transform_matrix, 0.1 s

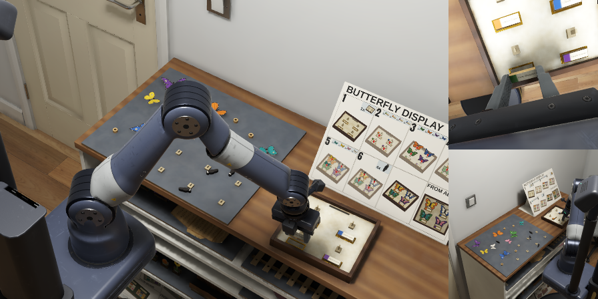R 363 -400 68, 22 -6 -97, 5 -100 7, 43. Base. Camera -619 -777 1443, 59 37 -72, 55 -83 3
matrix: 0.975 0.054 0.216 0.363 0.067 -0.996 -0.055 -0.400 0.212 0.068 -0.975 0.068; gripper: 0.043
base: 0.000 0.000 0.000

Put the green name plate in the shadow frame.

matrix: 0.975 0.055 0.216 0.362 0.069 -0.996 -0.058 -0.401 0.212 0.071 -0.975 0.063; gripper: 0.038
